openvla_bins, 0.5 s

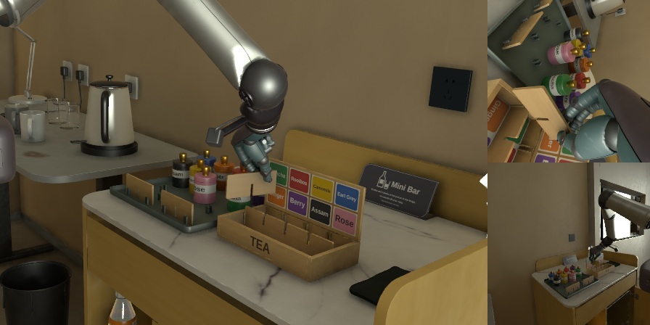R 38 23 1090, 39 78 49, -54 -24 81, 0, tips 15 39 124, 24 53 125, 6 52 125, -9 41 57, -21 38 54. Base. Camera 417, 5 -97 -25

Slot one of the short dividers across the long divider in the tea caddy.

137 141 124 129 110 123 0 128 128 128 128 128 128 128 128 128 128 128 128 128 128 128 128 128 128
